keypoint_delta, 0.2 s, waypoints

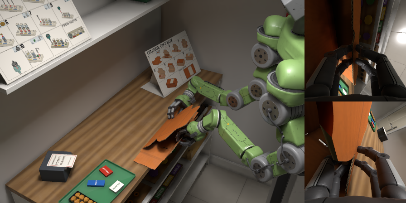R 107 1066 1389, -56 40 -73, -62 -78 5, 0, tips 18 -3 144, 18 10 145, -18 2 145, -18 -9 149. L 140 1054 1204, -58 75 33, 65 66 -38, 0, tips 19 5 145, 18 -7 146, -18 -6 146, -18 6 145. Base. Camera 1961, 0 57 82, 100 0 0

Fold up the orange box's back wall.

R499506503499494496497497500t500499500i500500501m500501500r500499500 L494492502512510494505506498t500475485i500541468m500541467r500464474 B499500500
